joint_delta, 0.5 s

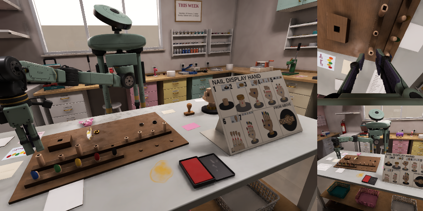R joints 65 102 -84 56 -84 103 -116, 742 -384 112, -4 0 -100, 94 33 -3, 30. Torso joints 609. Base. Camera 1282 -126 378, -89 31 -34, 34 94 -6

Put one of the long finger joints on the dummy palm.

R503497499510498494506500
